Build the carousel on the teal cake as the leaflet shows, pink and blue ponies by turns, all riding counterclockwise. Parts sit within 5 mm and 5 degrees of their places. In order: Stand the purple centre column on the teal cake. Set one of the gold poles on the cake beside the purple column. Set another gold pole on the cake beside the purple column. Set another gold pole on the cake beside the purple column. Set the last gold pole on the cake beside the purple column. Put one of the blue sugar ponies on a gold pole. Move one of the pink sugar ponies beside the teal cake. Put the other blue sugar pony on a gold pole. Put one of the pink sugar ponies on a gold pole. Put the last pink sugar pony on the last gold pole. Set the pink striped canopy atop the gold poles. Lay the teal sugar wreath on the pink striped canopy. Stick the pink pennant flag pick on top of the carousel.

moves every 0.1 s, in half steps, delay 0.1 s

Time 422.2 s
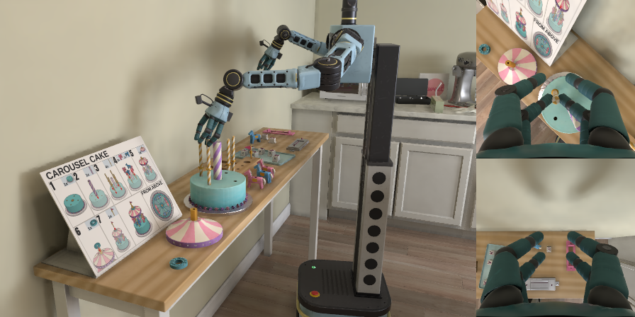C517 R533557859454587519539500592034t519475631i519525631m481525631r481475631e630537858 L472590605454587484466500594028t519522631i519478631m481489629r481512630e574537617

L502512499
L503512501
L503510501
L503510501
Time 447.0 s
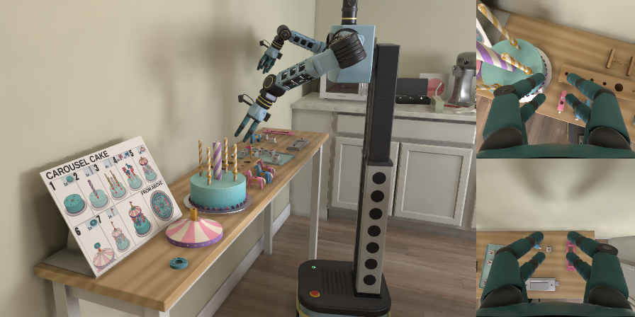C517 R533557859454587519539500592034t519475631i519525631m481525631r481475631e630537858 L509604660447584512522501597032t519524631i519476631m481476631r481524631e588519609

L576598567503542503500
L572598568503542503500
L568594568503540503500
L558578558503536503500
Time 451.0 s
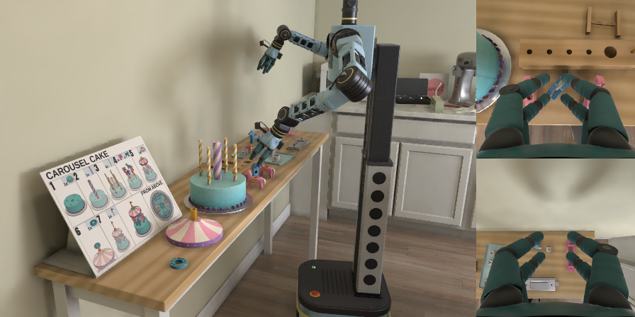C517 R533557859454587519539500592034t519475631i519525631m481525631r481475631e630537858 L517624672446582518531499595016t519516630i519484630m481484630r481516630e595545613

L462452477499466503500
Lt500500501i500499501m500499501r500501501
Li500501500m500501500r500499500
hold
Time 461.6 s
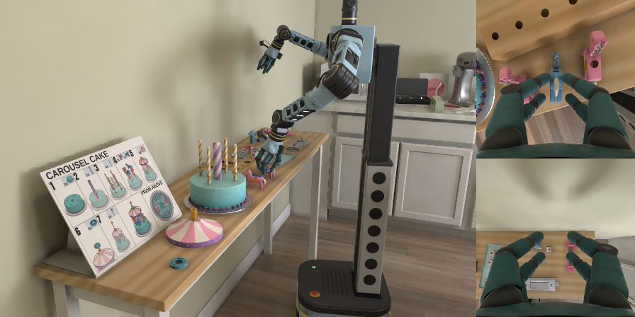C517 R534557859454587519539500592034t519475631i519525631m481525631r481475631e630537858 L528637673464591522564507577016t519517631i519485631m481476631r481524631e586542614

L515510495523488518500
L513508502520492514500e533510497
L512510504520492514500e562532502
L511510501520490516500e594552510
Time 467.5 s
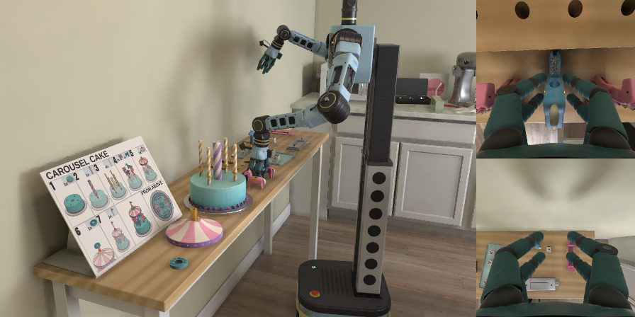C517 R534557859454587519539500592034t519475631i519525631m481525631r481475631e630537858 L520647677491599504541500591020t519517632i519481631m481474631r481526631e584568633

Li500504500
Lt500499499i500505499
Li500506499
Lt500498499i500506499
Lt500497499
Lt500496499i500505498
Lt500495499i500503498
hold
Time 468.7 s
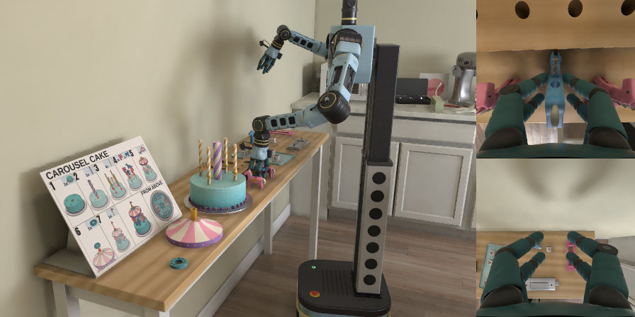C517 R533557859454587519539500592034t519475631i519525631m481525631r481475631e630537858 L520646677487599506541500591016t519516631i519483631m481474631r481526631e586567631

L520488489513500527500
L524490490513500527500
L524492490513500527500
L524496490513500527500
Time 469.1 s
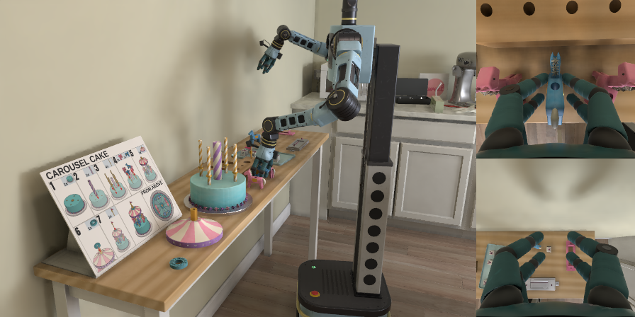C517 R534557859454587519539500592034t519475631i519525631m481525631r481475631e630537858 L523645675471595513541500591016t519515631i519483631m481474631r481526631e594562624

L523498488513500527500
L524500490512502528500
L524502490512502528500
L521504493512502523500e554498498
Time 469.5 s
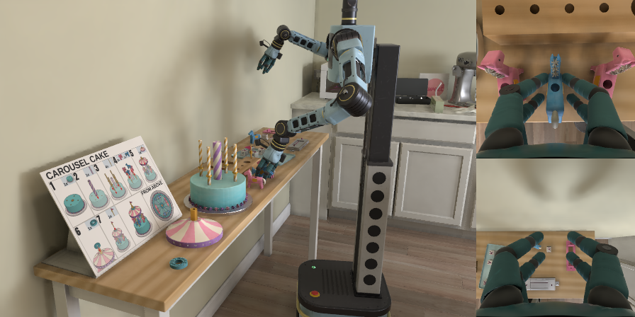C517 R533557859454587519539500592034t519475631i519525631m481525631r481475631e630537858 L526644674458589519541500591016t519515631i519483631m481474631r481526631e602558620

L518506492511500520500e556508508
L513504494
hold
hold
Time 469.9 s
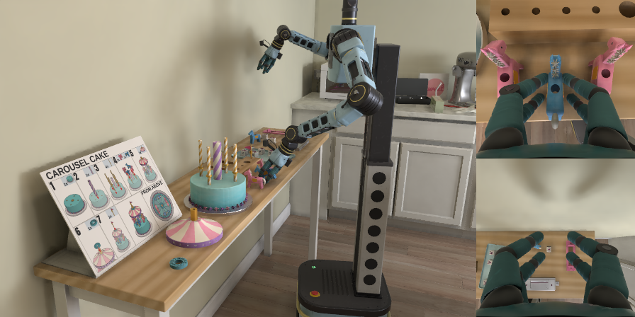C517 R534557859454587519539500592034t519475631i519525631m481525631r481475631e630537858 L529645673449583524541499591016t519515631i519483631m481474631r481526631e609559621

hold
hold
L502498499e510506505
L504496499e515508507
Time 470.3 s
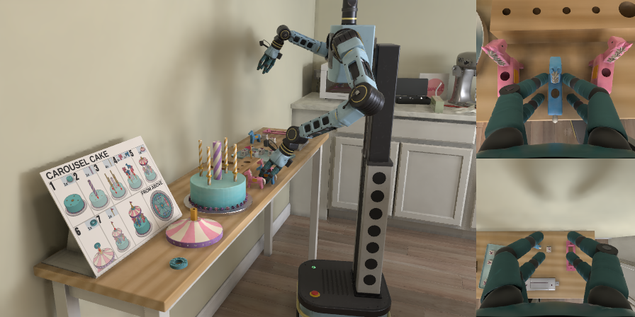C517 R533557859454587519539500592034t519475631i519525631m481525631r481475631e630537858 L528645673449583524541499591016t519515631i519483631m481474631r481526631e609559621

L502494499e515508507
L502494499501500502500e511506507
L500496500499502503500e508504506
L497498503501508504500e503502503
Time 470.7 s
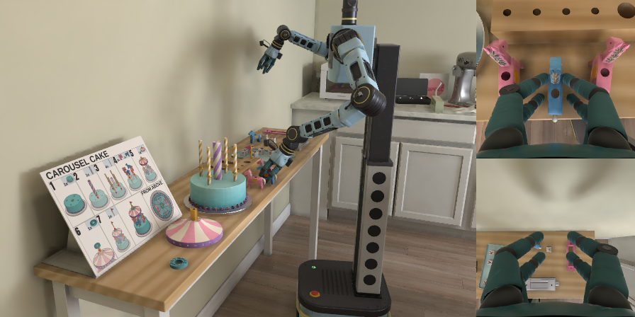C517 R534557859454587519539500592034t519475631i519525631m481525631r481475631e630537858 L529644673449582524541499591016t519515631i519483631m481474631r481526631e612560623

L496500506502510506500
L495502504501510504500
L499504503e502506506
hold
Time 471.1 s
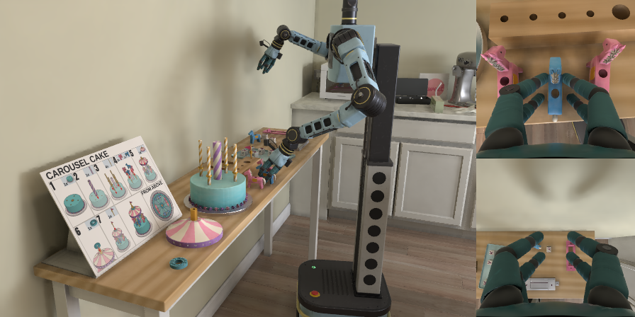C517 R534557859454587519539500592034t519475631i519525631m481525631r481475631e630537858 L528644674448581527546500589016t519515631i519483631m481474631r481526631e611560623

hold
L502500499501500502500
hold
hold
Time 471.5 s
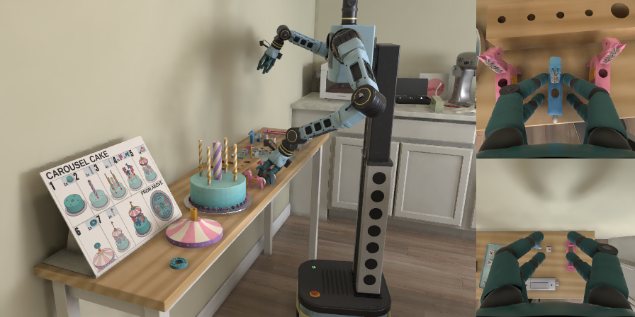C517 R534557859454587519539500592034t519475631i519525631m481525631r481475631e630536858 L528645674448581527546500589016t519515631i519483631m481474631r481526631e612561624

Lt500501500i500499500m500506500r500494500
Lt500499500i500501500m500503500r500498500
Li500503499m500503499r500498499
Lt500497499i500504499m500501499r500499499
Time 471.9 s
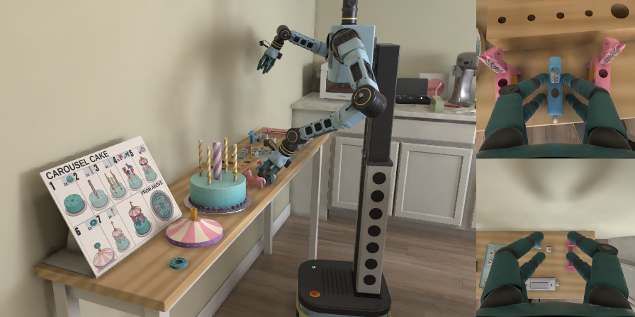C517 R534557859454587519539500592034t519475631i519525631m481525631r481475631e630536858 L528645674448581527546500589017t519516631i519483631m481478631r481523630e612561624

Lm500501499
hold
L501500497
Lt500498500i500503499
Lt500499500i500501500
L502500499t500501500i500499500m500499500r500501500
Lt500503500i500496500m500496500r500504500
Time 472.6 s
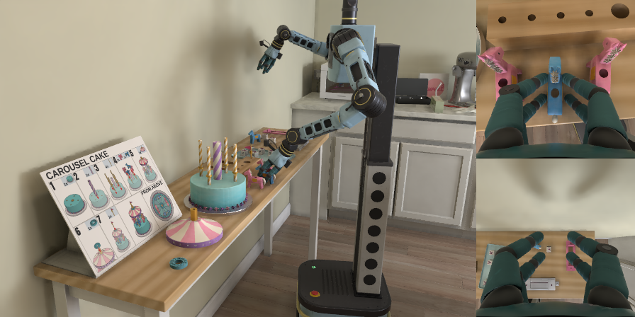C517 R534557859454587519539500592034t519475631i519525631m481525631r481475631e630536858 L527645674448581527546500589018t519516631i519482631m481478630r481523630e612561624

Lt500504500m500498500r500502500
Lt500503500m500501500r500498500
Lt500505500i500497500m500502500r500497500
Lm500501501r500498501
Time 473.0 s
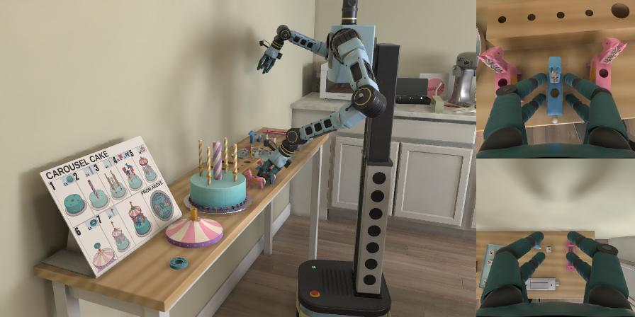C517 R533557859454587519539500592034t519475631i519525631m481525631r481475631e630536858 L527645674448581527546500589025t519520631i519479631m481478630r481523630e612561624

hold
hold
Lt500495500i500505500m500505500r500496500
Lr500495500
Lt500495500i500505500m500505500r500495500
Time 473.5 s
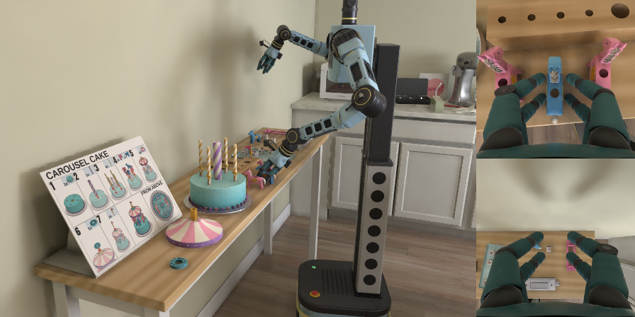C517 R534557859454587519539500592034t519475631i519525631m481525631r481475631e630536858 L527645674448581527546500589026t519521631i519479631m481479631r481521631e612561624

Lt500495500i500505500m500505500r500495500
Lt500498499i500503499m500502499r500498499
Li500503499m500502499r500498499
hold
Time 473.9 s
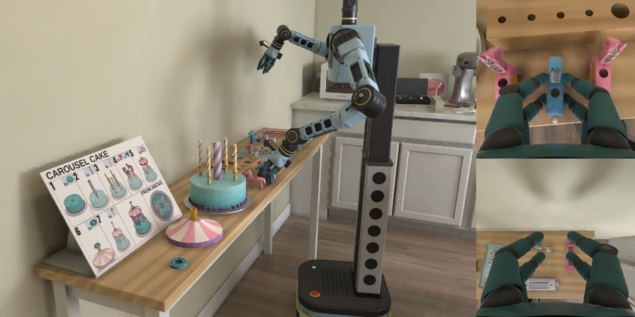C517 R534557859454587519539500592034t519475631i519525631m481525631r481475631e630536858 L527645674448581527546500589019t519517631i519482631m481484631r481516631e612561624

Lt500498500i500503499m500501500r500499500
hold
hold
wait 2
L502470499
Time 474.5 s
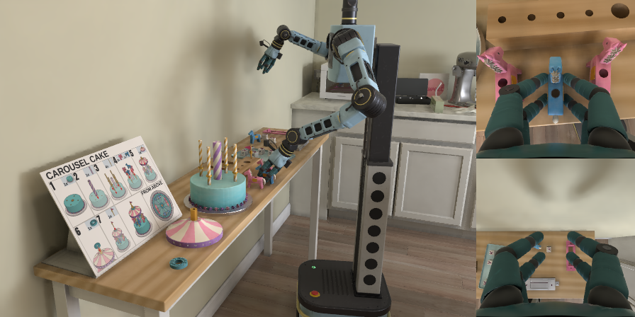C517 R534557859454587519539500592034t519475631i519525631m481525631r481475631e630536858 L527645674448581527546500589018t519517631i519483631m481485630r481515630e612561624

L499442498500498500500
L484418497500488500500
L464410493500476500500
L435414489500466500500
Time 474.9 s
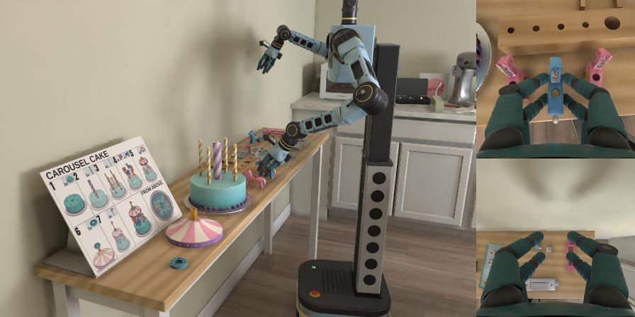C517 R534557859454587519539500592034t519475631i519525631m481525631r481475631e630536858 L526635673447581525543500590018t519517631i519483631m481485631r481515630e613558621

L413422486500462500500
L397430484500462500500
L395434483500462500500
L408446485500466500500
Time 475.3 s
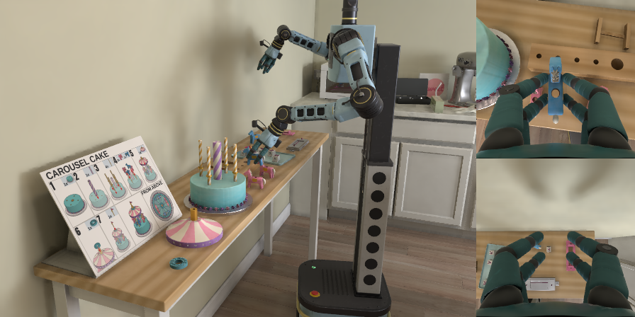C517 R534557859454587519539500592034t519475631i519525631m481525631r481475631e630536858 L508621670443581511520500598018t519517631i519483631m481485631r481515630e605564626

L428458489501474502500
L458474493501484502500
hold
hold
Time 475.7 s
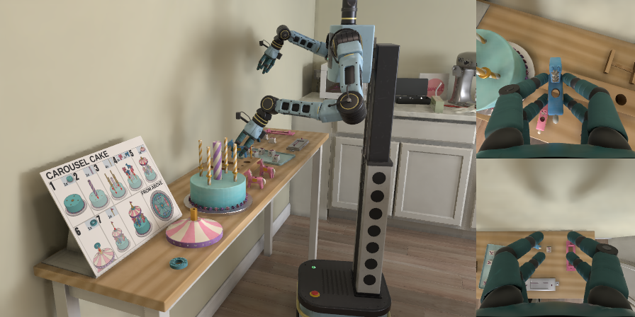C517 R533557859454587519539500592034t519475631i519525631m481525631r481475631e630537858 L499615669442581505507500600018t519517631i519483631m481485631r481515630e598568630

hold
hold
L492486488498490501500
L484472478498478501500
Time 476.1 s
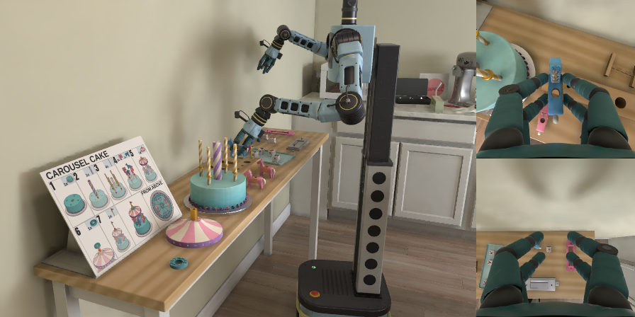C517 R534557859454587519539500592034t519475631i519525631m481525631r481475631e630537858 L499615668442581504507500600018t519517631i519483631m481485631r481515630e598568630

L476454468500468500500
L472446461500460500500
L467438459500456500500e455500509
L466438457500454500500e444484496
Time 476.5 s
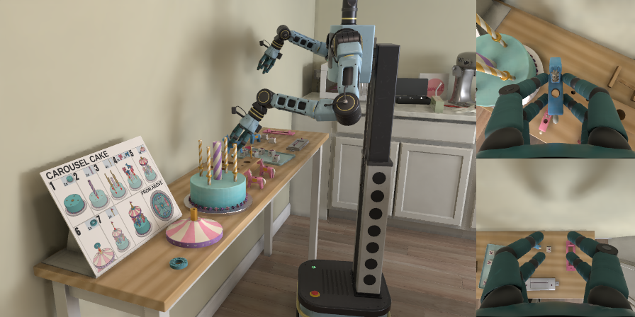C517 R534557859454587519539500592034t519475631i519525631m481525631r481475631e630537858 L494608663442581493488500599018t519517631i519483631m481485631r481515630e593569632

L464436457500456500500e435468484
L464438457498456501500e431462483
L464438455498456501500e430458486
L463440453500454500500e431456490
